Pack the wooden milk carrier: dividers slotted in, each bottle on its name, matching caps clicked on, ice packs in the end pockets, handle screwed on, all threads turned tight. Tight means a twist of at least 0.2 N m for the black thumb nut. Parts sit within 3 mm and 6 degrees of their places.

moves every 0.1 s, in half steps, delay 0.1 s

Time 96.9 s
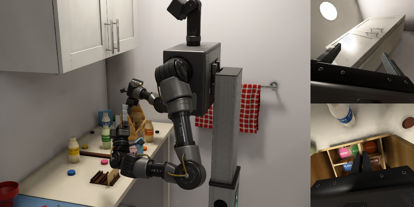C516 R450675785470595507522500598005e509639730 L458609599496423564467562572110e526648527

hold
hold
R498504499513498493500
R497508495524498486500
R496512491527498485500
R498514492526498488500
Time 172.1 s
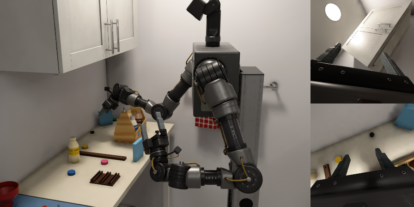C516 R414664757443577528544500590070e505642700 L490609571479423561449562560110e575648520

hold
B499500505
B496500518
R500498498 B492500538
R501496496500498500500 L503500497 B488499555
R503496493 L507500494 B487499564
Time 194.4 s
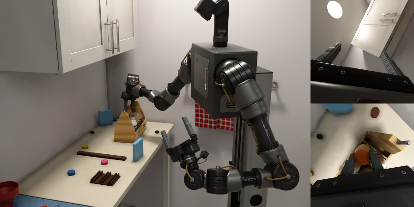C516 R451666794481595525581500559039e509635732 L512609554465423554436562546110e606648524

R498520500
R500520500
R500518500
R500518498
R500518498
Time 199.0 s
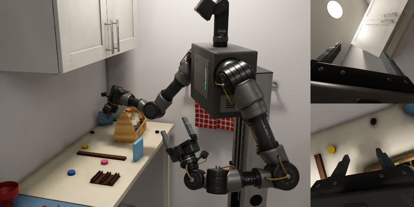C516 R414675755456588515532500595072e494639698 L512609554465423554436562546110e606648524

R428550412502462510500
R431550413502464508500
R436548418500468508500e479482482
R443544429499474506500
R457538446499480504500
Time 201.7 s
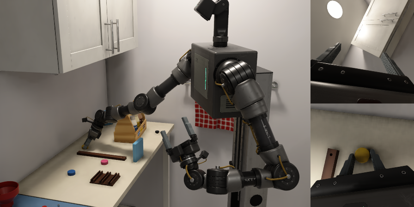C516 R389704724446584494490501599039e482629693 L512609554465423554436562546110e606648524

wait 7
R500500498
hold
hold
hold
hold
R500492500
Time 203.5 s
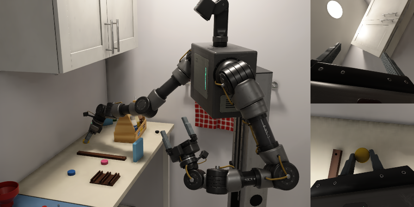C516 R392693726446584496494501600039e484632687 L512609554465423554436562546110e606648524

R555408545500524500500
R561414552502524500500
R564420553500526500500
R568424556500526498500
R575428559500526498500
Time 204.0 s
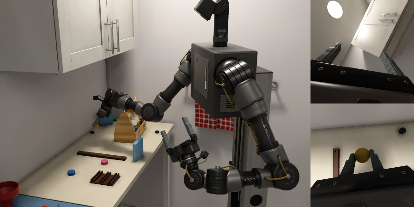C516 R406672738446584508515500599039e492639685 L512609554465423554436562546110e606648524

R579436560500526498500
R586446560500528500500
R588454562500528500500
R594466562500526500500
R597474566498526499500e577518577
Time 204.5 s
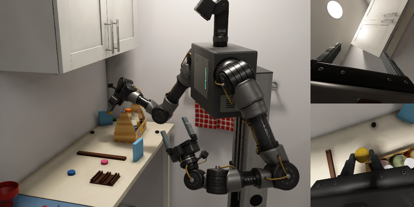C516 R427657753449584520537500593039e506646703 L512609554465423554436562546110e606648524

R601488563498526499500e578516560
R601498563500526500500e577514548
R598510559500522500500e570514529
R593518555500520498500e563514514
R578520544500518498500e550514503
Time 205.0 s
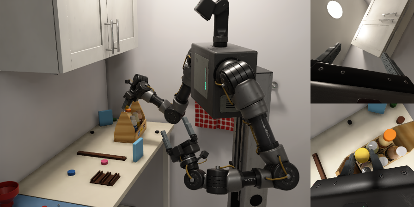C516 R451656768454584529555501583039e524650717 L512609554465423554436562546110e606648524

R563522535502514500500e538512495
R542520523502508500500e522510491
R524514515e511504493
R510506508500504498500e505502497
Re504500499
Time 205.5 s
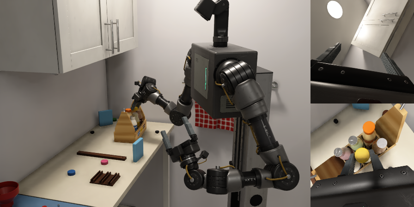C516 R463660774457584533562500579039e532653715 L512609554465423554436562546110e606648524

hold
hold
R500510500500500502500
R500522500502500501500
R500530500
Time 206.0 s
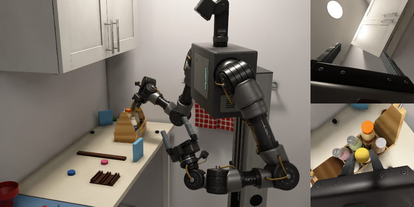C516 R463662775457584534563501578039e532653714 L512609554465423554436562546110e606648524

R500530500
R500526500
R500526500
R500524500
R500522500
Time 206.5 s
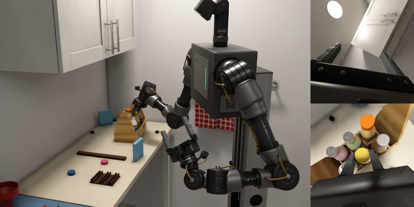C516 R463669775457584534563500578039e527655705 L512609554465423554436562546110e606648524

R502520500
R500522500
R500522500
hold
hold
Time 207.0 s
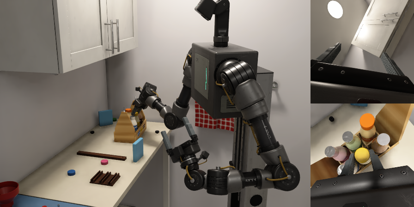C516 R463669775456582536563500578039e523655700 L512609553465423554436561546110e606648524

R500510500
R500500500
R498488500
R500476500
R502476500
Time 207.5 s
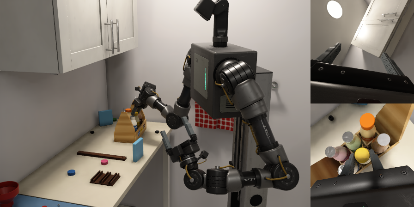C516 R463669775458584534563500578039e527655704 L511609554465424554436562546110e606648524

hold
hold
hold
R500498500
hold
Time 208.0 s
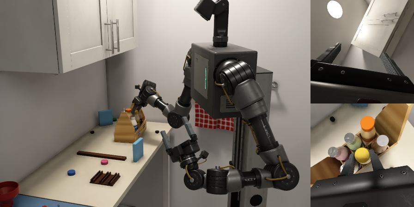C516 R463666774457584534563500578039e529655708 L512609554465423554436562546110e606648524

R502496500
R502500500
R502506500
R502512500
R502514500
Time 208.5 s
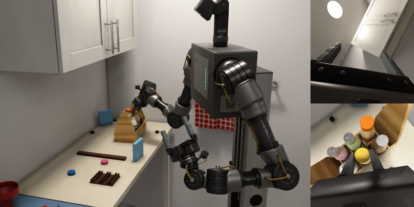C516 R463667775457584534563500578039e528655707 L512609554465423554436562546110e606648524

R501512498500498500510
hold
R502500500500500500500
R502500500
hold
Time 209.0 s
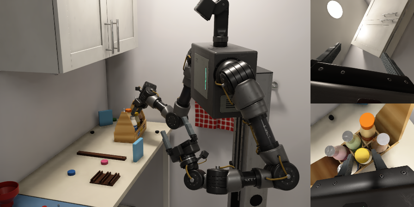C516 R464669774457584534562500578049e526655704 L512609553465423554436562546110e606648524

hold
hold
hold
R500490500
R498478500
R487456497500498500500
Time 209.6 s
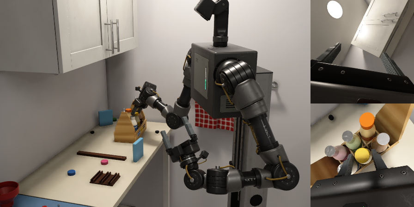C516 R464669774457584534563500578049e527655705 L512609553465423554436562546110e606648524

R469442489500496500523
R439446475498492499500
R411462463497490497500
R393480455497488497500
R390492450497488497500
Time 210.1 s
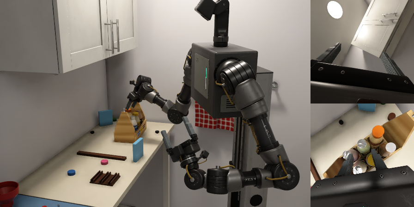C516 R456658771457584532560500580049e527650719 L512609554466423554436561546110e606648524

R394500442497488497500
R399506437497488497500
R406514431497486497500
R413520424497486497500
R421524414497486497500
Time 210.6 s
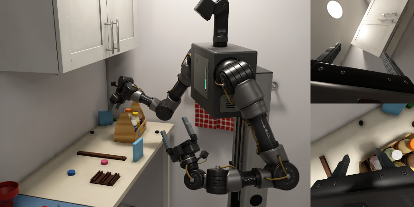C516 R430658758458587526552499586072e509644715 L512609554465423554436562546110e606648524

R431530407497486497500
R444536400497484497500
R460538396497484497500
R475540393497486497500
R489544390497486497500
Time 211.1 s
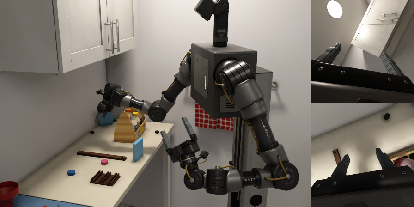C516 R412665736458589519541499591072e500643702 L512609554465423554436562546110e606648524

R501544391499486496500
R510546391499486496500
R518546393499486496500
R527546393497486497500
R533546396497488495500
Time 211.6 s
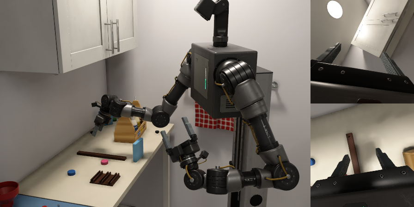C516 R411676709459590513530499596072e503647690 L512609554465423554436562546110e606648524

R538546397499488494500
R539546403499488496500
R538544409499490496500e530514454
R535538420499492496500
R527530438500494498500
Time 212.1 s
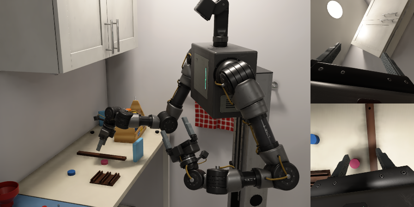C516 R421689681462592507519500598072e512652680 L512609554465423554436562546110e606648524

R520524461500496498500
R513516476
R506508490
hold
hold
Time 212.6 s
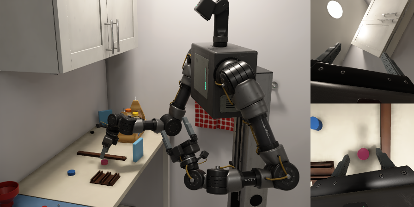C516 R425694671463593506515499599072e515653674 L512609553465423554436562546110e606648524

hold
R500512500
R500524500498500500500
R502534500
R500536500
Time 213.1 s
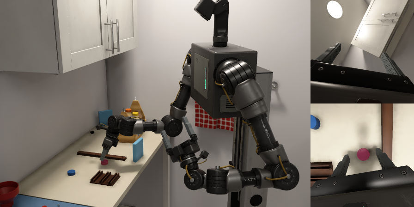C516 R425696671463593506515500599072e517653672 L512609554465423554436562546110e606648524

R500534500
R500526500500500500460
R500518500500500500460
R500512500500500500460
R500506500500500500460
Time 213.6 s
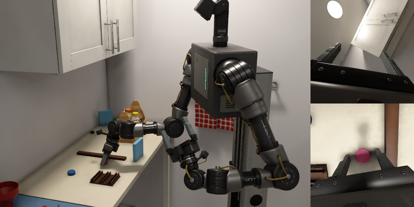C516 R425704671463593505515501599068e519653666 L512609554465423554436562546110e606648524

R500502502500500500460
R500500500500500500461
hold
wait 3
R500486500
R500468502
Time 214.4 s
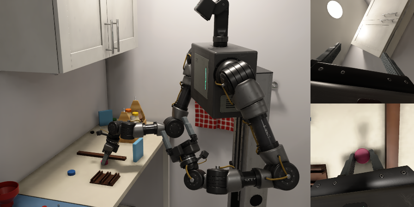C516 R425704671463593505515500599039e519653665 L512609554465423554436562546110e606648524

R499436504500500502500e483502549
R496416509500500502500e470500577
R486418538500500508500
R476432573499500515500
R471442597501500520500
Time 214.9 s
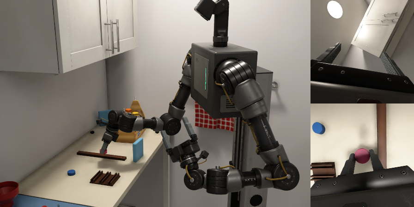C516 R424688676459591506515501599039e515653677 L512609554465423554436562546110e606648524

R472444603503500522500
R478448601505500519500
R481448605506500517500
R487450606507500513500
R492448609507502511500
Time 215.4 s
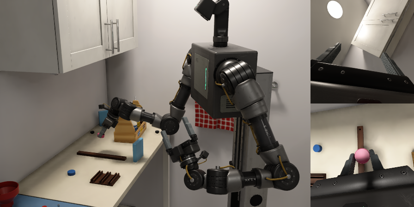C516 R418675701445583507515501599039e515653677 L512609553465423554436562546110e606648524

R502450608508502506500
R512450606
R522450604506500499500
R527452600505500495500
R538456600504500491500
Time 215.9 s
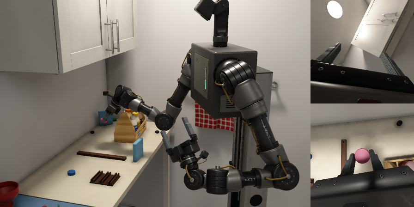C516 R420662727443581512515496599039e510651687 L512609553465423554436562546110e606648524

R547458598499502488500e499488582
R557462596497502486500e502486580
R564470590496500482500
R569484585494500483500
R569500578492500481500
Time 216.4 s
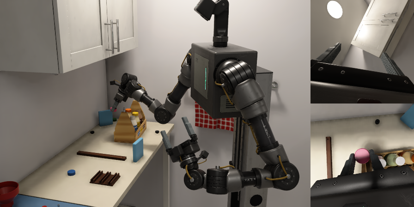C516 R431654749451586512515495599039e510647707 L512609554465423554436562546110e606648524

R554524557490500484500
R537538537493500487500
R518538514496500491500
R507528504499500494500
R502514500
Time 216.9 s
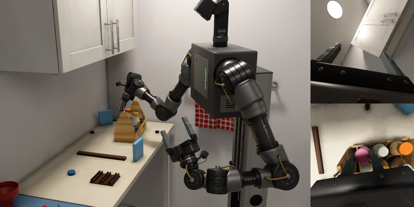C516 R443659762462592506515500599039e512646715 L512609554465423554436562546110e606648524

hold
hold
hold
R500508500
R500516500
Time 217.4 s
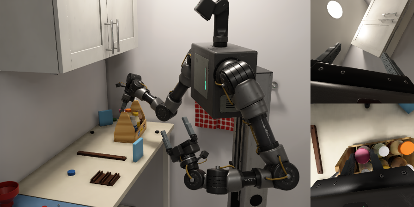C516 R444661762463593506515500599039e512646714 L512609554465423554436562546110e606648524

R500526500498500500500
R500530500
R500528500
R502524500
R500518500
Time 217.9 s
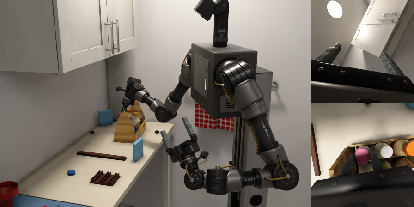C516 R444667762463593505515501599039e511647711 L512609554465423554436562546110e606648524

R500518500
R500518500
R500518502
R500520500
R500522502
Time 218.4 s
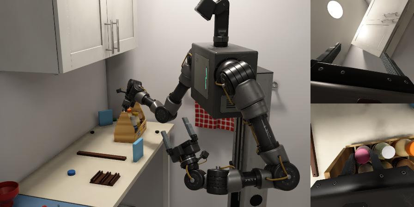C516 R444670762462592505515500599039e511648708 L512609553465423554436561546110e606648524

hold
R500522502499500496500
hold
hold
R500512500
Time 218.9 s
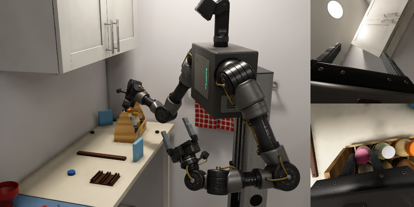C516 R444670762462592506515500599039e511648708 L512609553465423554436561546110e606648524

R500500500
R499486502
R500476502
R502474500
hold
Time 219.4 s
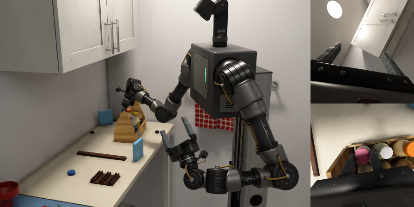C516 R444668762463593505515500599039e512647711 L511609554465424554436562546110e606648524

hold
R500496500
hold
R500498502
R502502500
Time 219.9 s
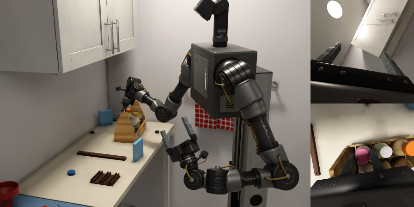C516 R444666762463593505515500599039e512647711 L511609554465423554436562546110e606648524

R501506498
R500510498
R498512500
R500512502
R500510500500500500510
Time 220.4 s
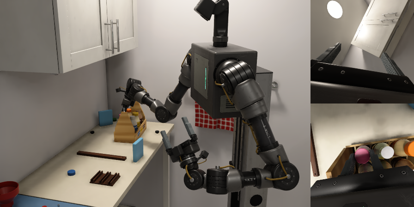C516 R444669762463593505515500599039e511647710 L512609554465423554436562546110e606648524

hold
hold
hold
R500502500
hold
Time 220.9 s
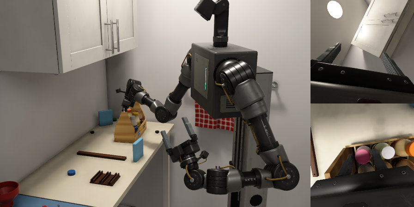C516 R444670762463593505515500599049e511648709 L512609553465423554436562546110e606648524

hold
hold
R500494500
R500484500
R497466505500498500500
R490454510500494500523
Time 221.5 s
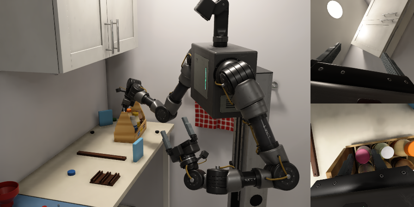C516 R444668762463593505515500599049e511647710 L512609554465423554436562546110e606648524

R473460527500488500500
R460480538500482500500
R461498538500484500500
R475508524500490500500
R491506512
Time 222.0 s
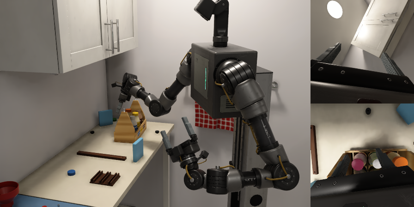C516 R436662769463593501504501600072e503640716 L512609554465423554436562546110e606648524

R499502504
hold
hold
hold
B500500504
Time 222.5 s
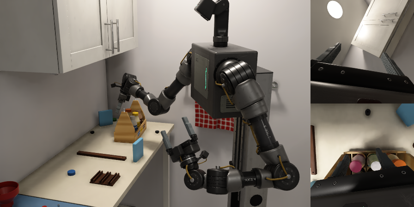C516 R436662770463593501503500600072e501639716 L512609554465423554436562546110e606648524

B500500516
B500500534
R497498495 B500500551
R496498493 L501502496 B500500562
L501500496 B500500570
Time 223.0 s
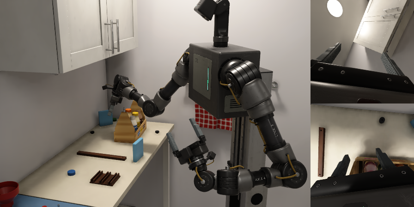C516 R421663754463593497493500600072e494639709 L519609547460423550432562539110e614648526

R500500498 L501500498 B500500569
B500500566
B500500555
B500500543
R500500502 B500500526
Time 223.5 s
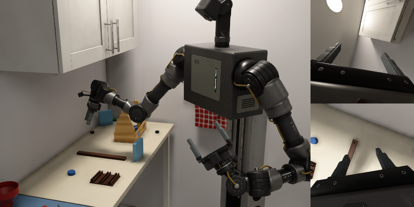C516 R395663715465593489471500596072e476639687 L538609535450423540425562523110e636648537

R501500504
R503500505 L499500502
hold
R500500502
hold
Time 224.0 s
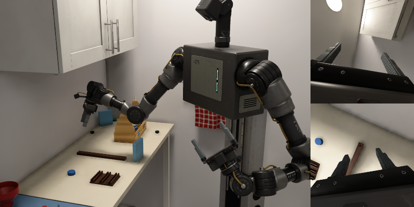C516 R393663710465593488468500595072e473639682 L540609534448423539424562521110e639648540

L500500498
hold
hold
hold
R499504488
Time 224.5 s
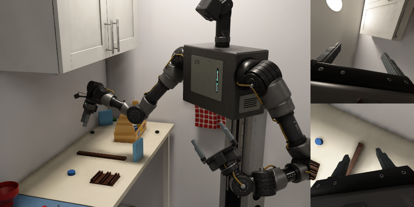C516 R393663710465593488468500595072e473639682 L540609534449423539424562521110e639648540

R500512471500498500500
R500524445500494500500
R497532425500490500500
R495538409500488500500
R495542400500488500500
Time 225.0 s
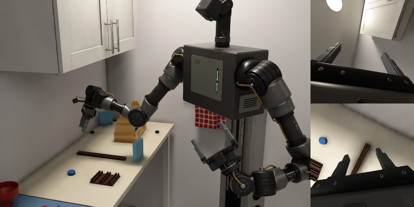C516 R393667701465593487464500593072e475641677 L540609534449423539424562521110e639648540

R495544399500486500500
R493544399500486500500
R493544397500486500500
R491544399500486502500
R491546399500484502500
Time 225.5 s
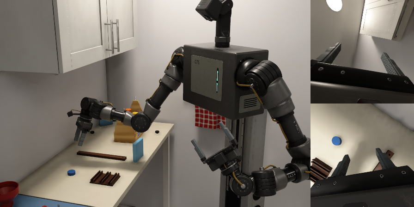C516 R391679673468593482453500588072e478644663 L540609534449423539424562521110e639648540

R492544401500486500500
R491544406500488500500
R490542412498488500500
R491536426498490500500
R495530442500494500500
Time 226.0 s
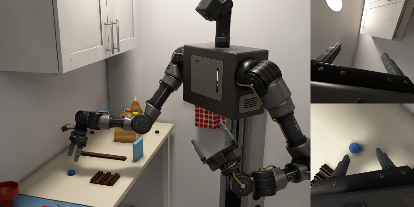C516 R388690649470593478443501582072e479642649 L540609534448423539424562521110e639648540

R498520464500496502500
R498516476
hold
hold
hold
